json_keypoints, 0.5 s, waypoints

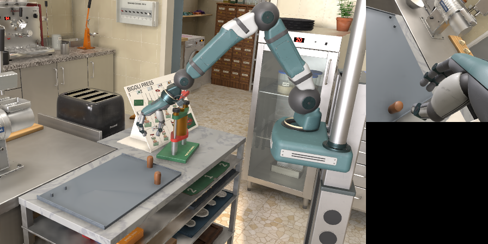R 592 186 153, -1 0 -100, 95 30 -1, 34, tips 15 22 125, 24 71 125, 6 72 125. Base. Camera 110 1444 670, 26 -91 -33, -95 -29 6
{"arm": {"points": [592.9, 185.5, 273.5, 566.4, 177.4, 153.6, 618.1, 193.7, 153.4], "thumb": [15.2, 22.2, 124.6], "index": [23.7, 71.0, 125.1], "middle": [6.2, 71.8, 125.0]}, "base": [0.0, 0.0, 0.000]}

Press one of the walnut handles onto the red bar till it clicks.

{"arm": {"points": [592.7, 185.2, 203.5, 566.3, 177.3, 83.6, 618.2, 193.7, 83.4], "thumb": [15.3, 22.3, 123.7], "index": [24.4, 71.3, 125.1], "middle": [6.4, 71.6, 124.6]}, "base": [0.1, 0.0, 0.000]}
